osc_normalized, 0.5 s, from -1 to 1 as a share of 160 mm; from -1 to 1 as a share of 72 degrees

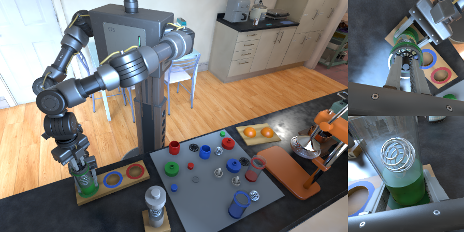R 629 56 40, 66 67 -35, 71 -70 0, 56. L 628 55 193, 0 0 -100, -98 19 0, 16. Base. Camera 945 514 835, -73 -22 -65, -34 94 5

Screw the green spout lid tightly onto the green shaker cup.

[0.000, 0.000, 0.000, 0.000, 0.000, 0.000, 0.17, 0.000, 0.001, 0.068, 0.001, 0.001, 0.044, 0.68, 0.000, 0.000, 0.000]
